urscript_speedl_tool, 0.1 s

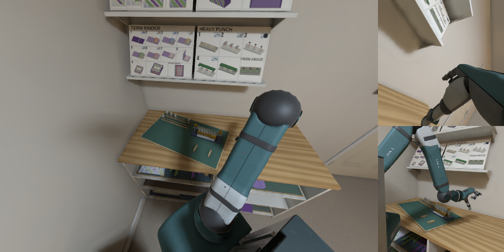R 437 548 553, 48 65 59, 41 -76 50, 71, tips 15 -12 123, 15 104 124, 6 43 74. Base. Head -30 43. Camera 770, 0 69 73, 100 0 0

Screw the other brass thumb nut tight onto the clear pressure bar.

halt
